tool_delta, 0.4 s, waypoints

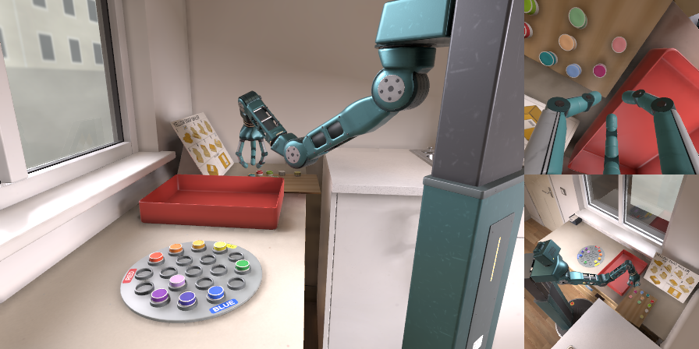R -39 306 1223, 0 100 -1, -6 -1 -100, 37, tips 0 -27 153, 24 14 153, -23 13 152. Base. Camera 1239, 0 27 96, 100 1 0

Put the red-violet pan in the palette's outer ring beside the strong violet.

R514461554501500507501t500501500i500500500m501500500 B500500500
